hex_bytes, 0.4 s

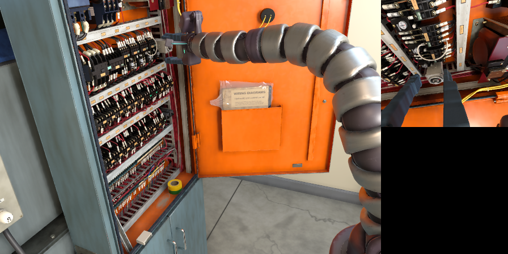R -101 183 1188, -55 1 84, 0 -100 1, 69. Camera 833, -3 42 91, 100 7 0

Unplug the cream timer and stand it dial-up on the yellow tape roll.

8037DC95380080080071E
